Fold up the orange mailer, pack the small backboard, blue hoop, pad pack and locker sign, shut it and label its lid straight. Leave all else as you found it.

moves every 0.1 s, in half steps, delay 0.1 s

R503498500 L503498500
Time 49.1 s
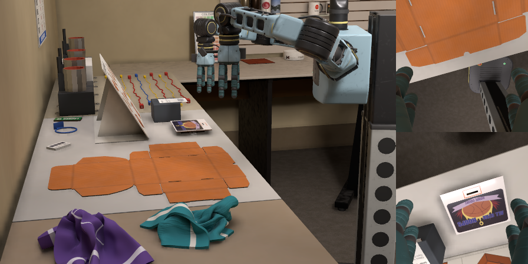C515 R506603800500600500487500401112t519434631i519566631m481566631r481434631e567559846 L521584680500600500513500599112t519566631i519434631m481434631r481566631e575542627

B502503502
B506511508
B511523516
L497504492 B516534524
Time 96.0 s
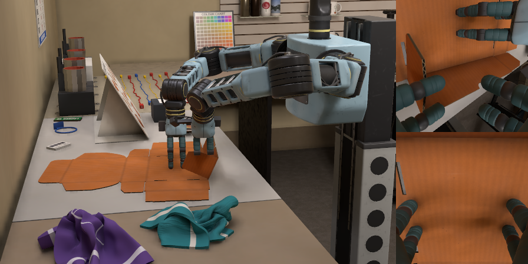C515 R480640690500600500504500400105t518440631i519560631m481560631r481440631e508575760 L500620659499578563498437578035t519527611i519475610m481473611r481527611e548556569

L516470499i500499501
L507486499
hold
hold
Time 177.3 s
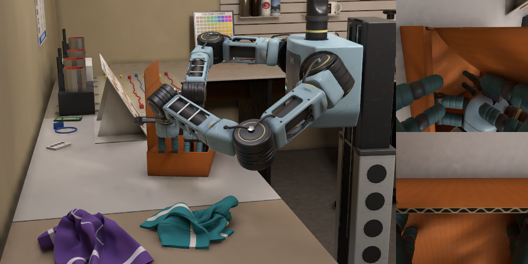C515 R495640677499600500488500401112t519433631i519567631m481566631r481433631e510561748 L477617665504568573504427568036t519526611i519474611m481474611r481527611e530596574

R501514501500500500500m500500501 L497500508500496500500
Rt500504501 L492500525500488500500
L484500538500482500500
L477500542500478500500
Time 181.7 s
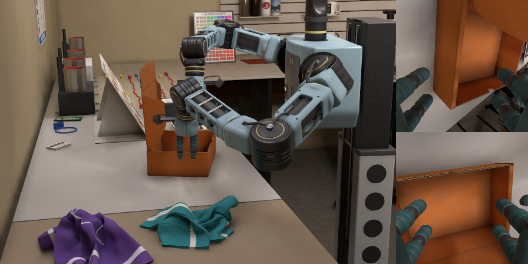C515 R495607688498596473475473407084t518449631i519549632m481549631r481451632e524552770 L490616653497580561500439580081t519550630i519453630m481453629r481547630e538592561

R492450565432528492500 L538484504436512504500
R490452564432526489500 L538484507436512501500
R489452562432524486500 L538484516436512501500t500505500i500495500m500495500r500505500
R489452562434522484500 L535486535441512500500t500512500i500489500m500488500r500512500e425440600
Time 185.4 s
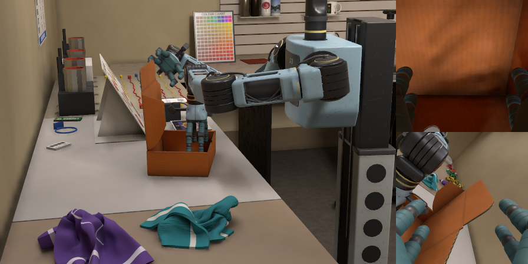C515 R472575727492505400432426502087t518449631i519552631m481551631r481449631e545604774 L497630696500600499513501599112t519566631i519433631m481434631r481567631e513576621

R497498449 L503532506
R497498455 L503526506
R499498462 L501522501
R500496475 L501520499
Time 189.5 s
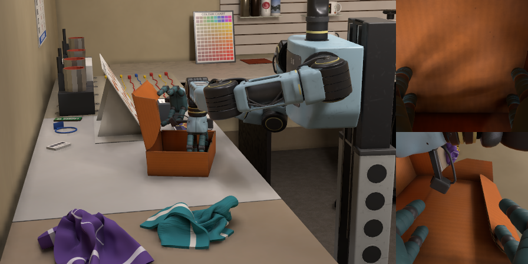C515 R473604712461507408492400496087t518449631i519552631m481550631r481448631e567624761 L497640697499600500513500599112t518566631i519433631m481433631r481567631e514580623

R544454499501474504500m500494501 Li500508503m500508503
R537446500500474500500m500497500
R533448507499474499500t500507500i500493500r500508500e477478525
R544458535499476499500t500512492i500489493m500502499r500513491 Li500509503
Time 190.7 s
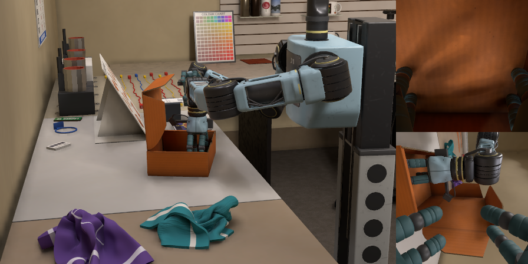C515 R490598741488515402495401485038t519473613i519526614m481537629r481474613e565614774 L497640697500600500513500599112t518566631i519433631m481433631r481566631e514579623

R412568520576500489500m500490485 Lm500510503r500493502
R414564504572500490500t500504498i500494497m500498501r500506497
R424556492561500493500t500510495i500485492m500489500r500515492 Lm500510503
R441542477540502494500t500499500i500501500m500499497r500499500
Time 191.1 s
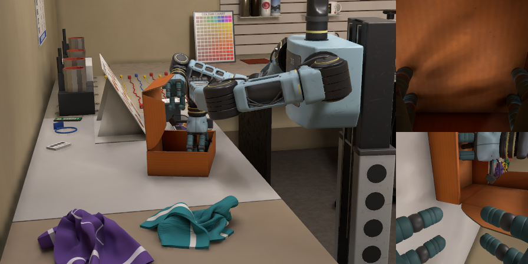C515 R476610746493553416491416447035t519474610i519526611m481528614r481474610e552602779 L497640697500600500513500599112t518566631i519434631m481434631r481567631e514580623

R460528472523502497500t500496502r500495502
R477516477 Lt501496502
Rm500502498
Rr500498501
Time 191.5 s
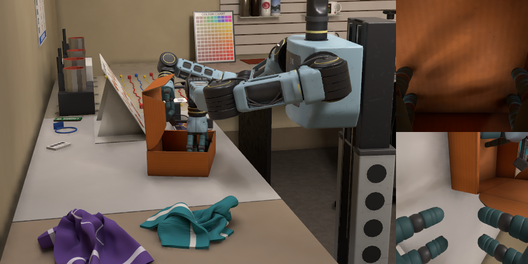C515 R468616743495568426489426433034t519474611i519525610m481526612r481475610e544600777 L497640697500600500513500599112t519566631i519434631m481434631r481567631e514579623

Lt500496502
Lr500492503
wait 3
R500500500 Li500510504
hold
Lt500495501
R500500500
Lm500511504
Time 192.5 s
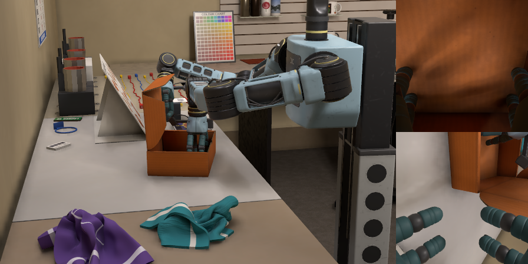C515 R467617742494568427489427433037t519473611i519526611m481527611r481474611e544600777 L497640697499600500513500599112t519566631i519434631m481434631r481566631e514579623

hold
Lr500492503
R500500489 Li500511503
R499500476
R499500459500502500500
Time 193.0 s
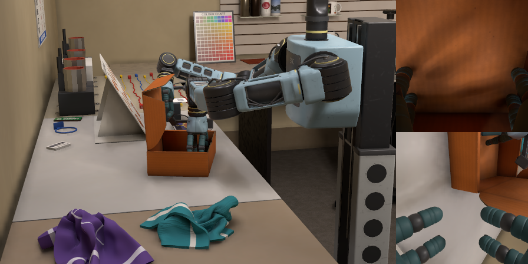C515 R467617742494568427489427433037t519473611i519526611m481527611r481474611e544600777 L497640697499600500513500599112t519566631i519434631m481434631r481566631e514579623

R499500448
R503500452 Lt500496502
R506500466
R517500480 Lr500491503
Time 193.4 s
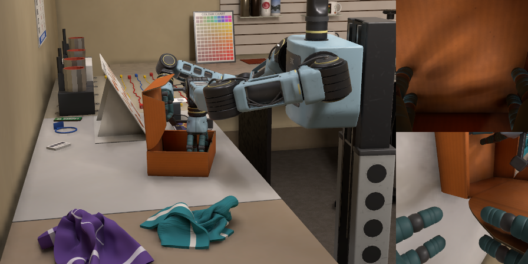C515 R467617734494568427488427433037t519473611i519526611m481527611r481474611e544602775 L497640697500600500513500599112t519566631i519434631m481434631r481566631e514579623

R531500492 Lm500511503
R542498494
R547498493
R548498483e542500520
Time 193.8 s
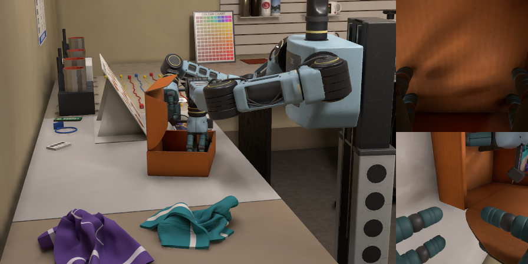C515 R472617732493568427488427433037t519473611i519526611m481527611r481474611e548603777 L497640697500600500513500599112t519566631i519434631m481434631r481566631e514579623

R548498475500498500500
R545498463
R542498455
R535498442m500504502
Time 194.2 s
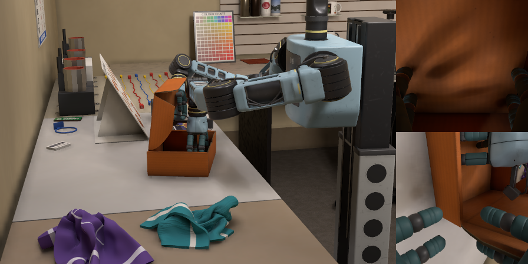C515 R479616728492568427488427433037t519473611i519526611m481522608r481474611e555603780 L497640697500600500513500599112t518566631i519434631m481434631r481566631e514579623

R531500432m500507505 Li500511504m500512504
R516502422500500497500m500510508
R503502415501506496500i500503500m500513509 Lt502502499m500508503r500496501
R489502418503514497500i500504501m500515510 Lt502507497r500499500
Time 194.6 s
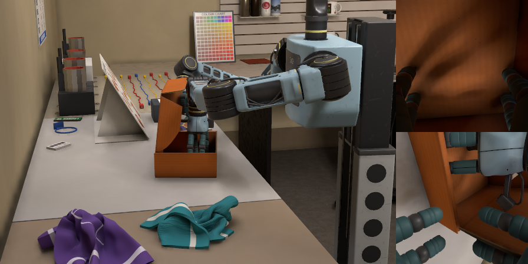C515 R482616719488567427485426434034t519473611i519524611m481519605r481474611e557606779 L498639697499600502513498599101t516555635i519438632m481438632r481559633e514579621

R476500425504520499500m500516511 Lt503513496i500505501m500505502r500502499
R463500438506524500500i500505501m500518511 Lt502519495i500503501m500503502r500505499
R458502446506524500500m500519510 Lt501522493i500502500m500502501r500507498
R458506458508518500500i500502500m500519509 Lt500526492i500500501m500501501r500507498
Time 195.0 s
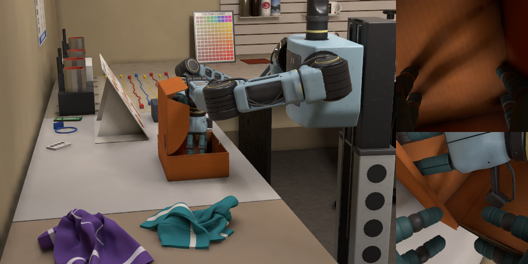C515 R477615710476567429473425439038t519473611i519527611m481521608r481474611e555608776 L497639696499600502510498600093t520549635i519440633m481439633r481560633e514579620

R458510469508510500500m500520508 Lt499529490i500499500r500507498
R463512477508502500500m500521508 Lt499532488i500497499m500499499r500507497
R467514484 Lt498535486i500496499m500498499r500508497
R496512493504492499500i500501499m500519507 Lt498537484i500495498m500496498r500508496
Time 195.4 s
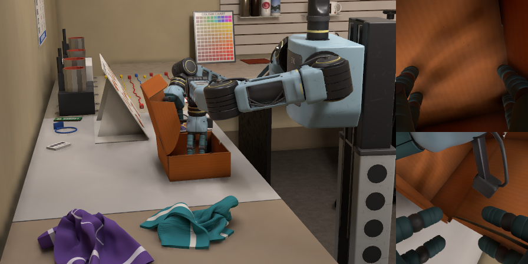C515 R470615706470568433468426440038t519473611i519527611m481526611r481474611e550609773 L497639695498600502509498600096t521551635i519439633m481440634r481562633e514579620

R538510501503486500500 Lt498537483i500495498m500495498r500507497
R565508514501480499500 Lt497536481m500495498r500501499
R575506527501472499500 Lt497534481i500497499m500495499r500498501
R564500541501474499500m500515504 Lt498529482i500498499m500497499
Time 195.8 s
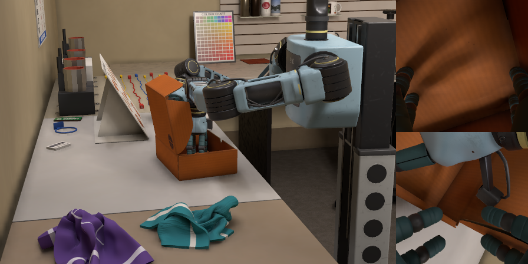C515 R474616707472568432471427439038t519473611i519527611m481529613r481474611e553608775 L497640696499600501510500600112t519564632i519435631m481436631r481569630e514579621

R547498552i500501500m500510501 Lt499521485m500497499r500496502
R533500555i500501500m500506498 Lt500519486r500494503
R525500557i500501500m500504497 Lt500518487m500495498r500493503
R538502549i500500501m500496495 Lt501516489i500498499r500492503
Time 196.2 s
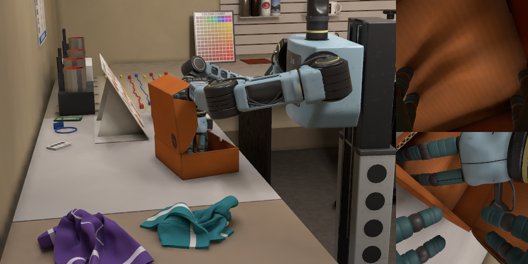C515 R484616715479568430477427436037t519473611i519526611m481535618r481474611e561606780 L497640696499600498511502599112t517573628i519434631m481436632r481571629e514579623

R561500538i500500501m500494494 Lt501515491r500491504
R562500523i500500501m500494495 Lt502514491m500495498r500490504
R541500513i500500499 Lt502514492m500495499r500489504
Ri500500499 Lt502513493i500499500r500489504
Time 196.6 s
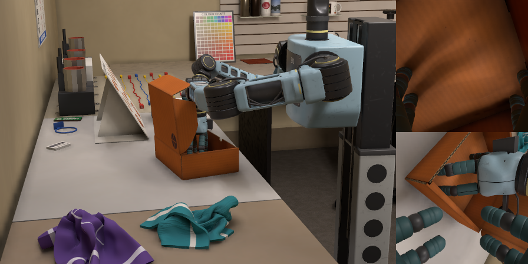C515 R494616722480568430478427436037t519473611i519527612m481527612r481474611e572605782 L497641697500600499511501599112t517572628i519433630m481434631r481570629e514579623

Lt502512493r500489504
Lt502512494m500497499r500488505
Lt502511494i500500501
Lt502511495i500501501m500498499r500488505
R499500499 Lt502510494
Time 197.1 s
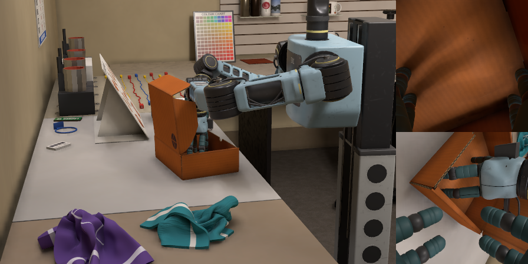C515 R495616723480568430478427435037t519473611i519526611m481527611r481474611e574605782 L497640697500600500512500599112t518570630i519432630m481433631r481568630e514579623

Lt502510495i500502501m500499499r500488504
R497502497 Lt502509494r500488504
Lt502509495i500503501
R497502500 Lt502508495r500488504
Lt502508496i500504501m500501500
Li500505502r500487504
Lt502507497m500502501
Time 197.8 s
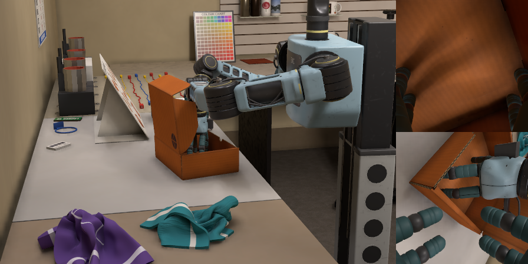C515 R495616723480568430478427435037t519473611i519526611m481527611r481474611e573605783 L497640697500600500513500599112t519569630i519431630m481432630r481567631e514580623

R496500499500498500500 L501514496t502506497i500506502
R484500504501490499500 L504496493
R470500510503482497500 L504482490499496499500t501505497i500507502
R455500514503474497500 L508480492500480500500t501504498i500506502m500502501
R446496517504468499500 L513484496500464500500t500501500i500502501r500492502
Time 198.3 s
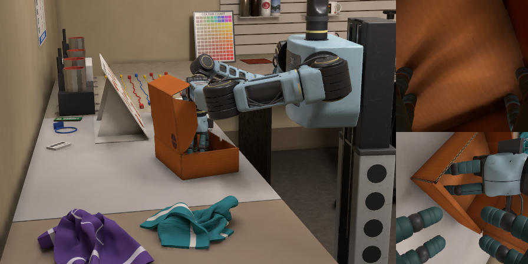C515 R493616724483569429479428434037t519473611i519526611m481527611r481474611e570604783 L498640697500600500513500599112t520570629i519434631m481433631r481564632e514579622

R442496518501464499500 L516492499500452500500t500497502i500498500r500503499
R442496518501462499500 L516496501500450500500t499494503i500497499m500499500r500509497e503510503
R441498511500462500500 L513498501500452500500t499494503i500497499m500499500r500510497e503512506
R441500503500462500500 L511498500500458500500r500508497
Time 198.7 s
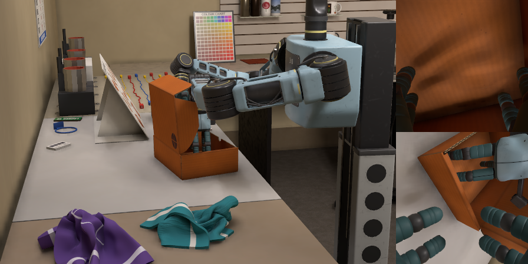C515 R482616727501570428494428430037t519473611i519526611m481527611r481474611e554601781 L499638696500600500487500599112t520570629i519436632m481434631r481558634e514579621

R441500489500462500500e398480446 L510500499500466500500
R442502476500462500500e402468445 L507500501500474500500m500501500
R448502467500466500500e412462446 L504506510
R455504466500470500500e424460449 L500512517
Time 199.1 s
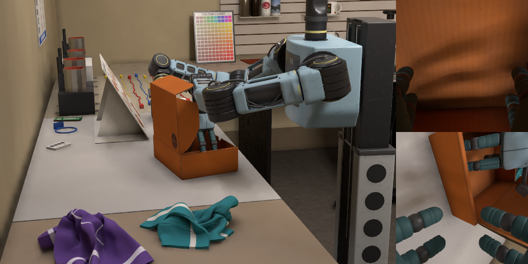C515 R473616727516569429508428431037t519473611i519526611m481527611r481474611e536598772 L501637697500600500467500594112t519567631i519434631m481433631r481565631e514580621

R465504470500476500500e439464453 L500518514
R473502476499482501500e453470462 L501522507
R484502484 L500524500500500500500
R494502489 L500524497
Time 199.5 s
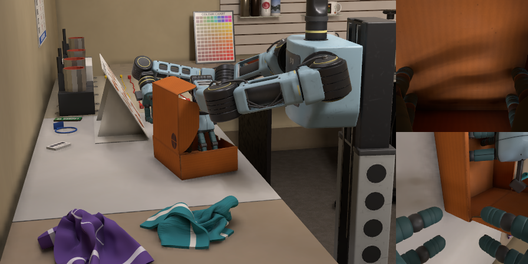C515 R466616723529568433519427435037t519473611i519526611m481527611r481474611e524591764 L501639699500600500463500593112t519566631i519434631m481434631r481566631e515581624

R513502487e511504514 L500520497
R528500483e524504533 Lt499499500
R540500480e533502541
R541498479e531504537 Lm500502501r500500501
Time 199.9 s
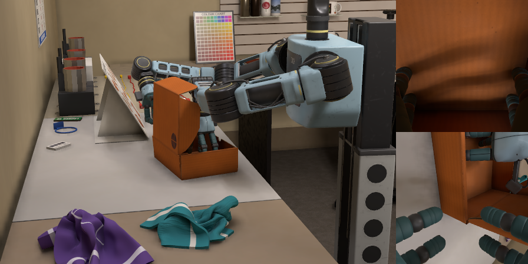C515 R467616720530568433522427435037t519473611i519526611m481527611r481474611e525591765 L501640699499600500463500593112t519567631i519433631m481433630r481566631e515582624

R538500476e528506528 Lt499499500
R534498475 Li500502501
R530500473 Lm500503502
R525500469 Lt500499500
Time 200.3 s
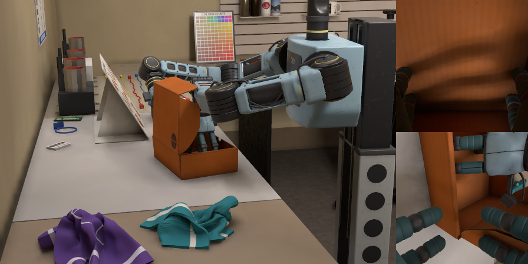C515 R473616717530568433522427435037t519473611i519526611m481526611r481474611e530591771 L501640699499600500463499593112t519566631i519433631m481433630r481566631e515582624

R520500466
R516500462m500502501 Li500503501m500504501
R511500460501508499500 Lm500504501
R508500460501514499500 Lr500499500
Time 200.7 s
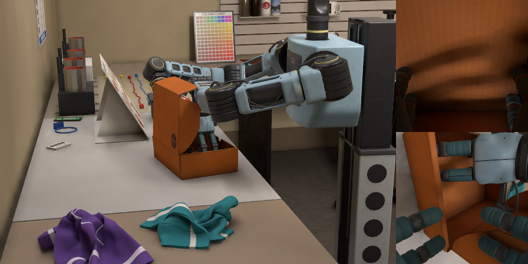C515 R478616711530568433521427435037t519473611i519526611m481526610r481474611e532593772 L501640699500600500463500593112t519566630i519433631m481433631r481566631e515582624

R504500473 Lm500504502
R501502484500506500500 Li500503502m500505502
Lt499498501r500499500
Li500504502r500499500
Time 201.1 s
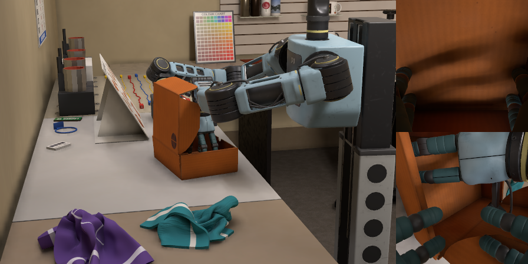C515 R480616706527568432517427434037t519473611i519526611m481527611r481474611e534594773 L501640699500600500463500593112t519566630i519433630m481433631r481566631e515582624

Lm500505502
hold
R492502489501502501500
R483502472501506501500 Lm500506502
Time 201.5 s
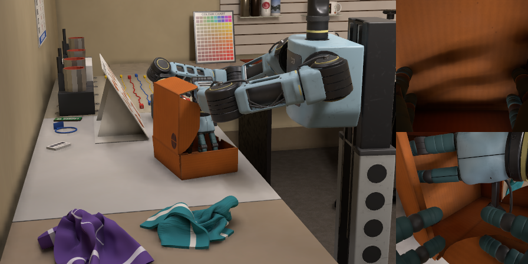C515 R480616706526568431517427434037t519473611i519526611m481527611r481474611e534594773 L501640699500600500463500593112t518567631i519433631m481433631r481567631e515582624

R477502460501512501500
R479502456503516500500 Lt500498502
R483502460503518500500 Li500504501
R483502463503518500500 Lt500497502r500498501
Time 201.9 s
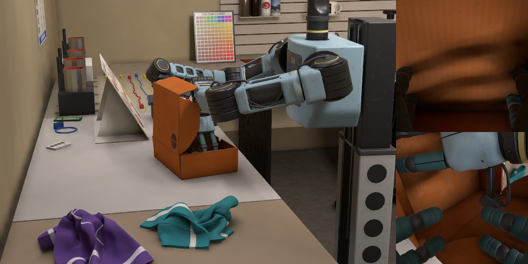C515 R477616700520568430513427433037t519473611i519526611m481527611r481474611e532595771 L501640699499600500463500593112t518567631i519433631m481433631r481567630e515582624

R480502466501518499500
R476502467501520499500m500500499 Li500504502m500506503
R473504467501518499500 Li500504502
R470504470504514499500
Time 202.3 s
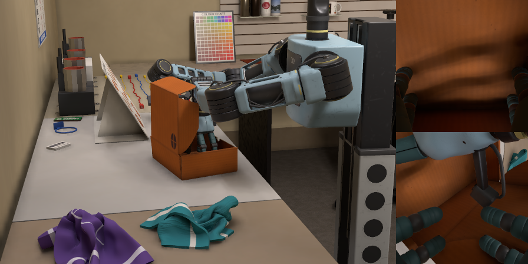C515 R473616695511568428506427432037t519473611i519526611m481527611r481474611e532596770 L500640699499600500462500593112t520567631i519433631m481434631r481567630e515581624

R473502479 Lt498496501r500497502
R477500486 Lr500496502
R497500503501498499500m500502502
R530498524501492499500m500503502
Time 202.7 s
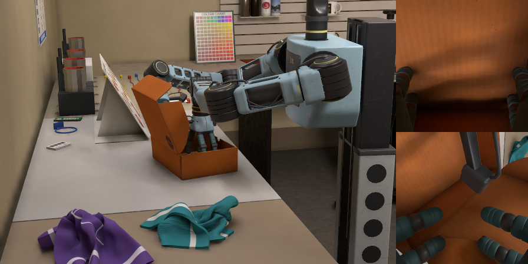C515 R469617692509569428502428431037t519473611i519526611m481525609r481474611e529596767 L500640699500600500462500593112t519567631i519434631m481434632r481568631e515581624

R550496549500484500500 Lt498495501i500504501m500505501r500495502
R548498568499478499500m500502502
R531498574499478499500
R513498572 Lr500494502
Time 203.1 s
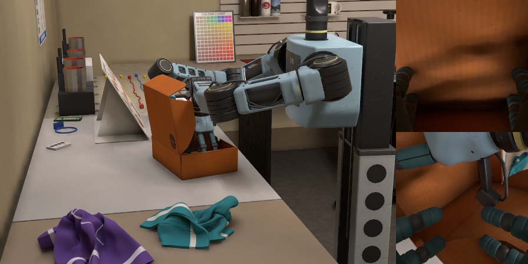C515 R476616700515569429508428431037t519473611i519526611m481527611r481474611e533596771 L500640699500600500462500593112t518566630i519434631m481434631r481568631e515581625

R501500566m500501500
R496500561
R513498561m500500499e523482528 Lt500496502r500494502
R538496561m500499499
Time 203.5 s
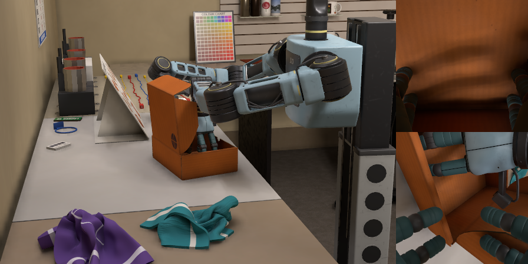C515 R476616712519568430511427432037t519473611i519526611m481528612r481474611e536594775 L500640699500600500462500593112t518566630i519434631m481434631r481567631e515582624

R547496549 Li500505502
R533498530 Lr500493502
Lr500493503
Lt500496502
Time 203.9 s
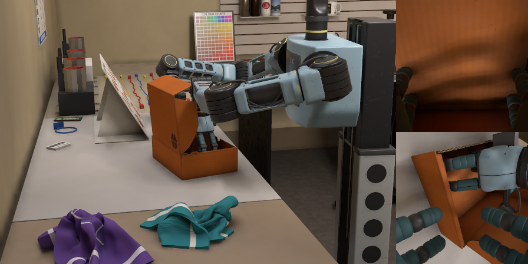C515 R482615719518569430511427432037t519473611i519526611m481527611r481474611e543591782 L500640699500600500462500593112t518566631i519434631m481434631r481567630e515582624

hold
Lm500505503
Lr500492503
Li500505503
R501498499
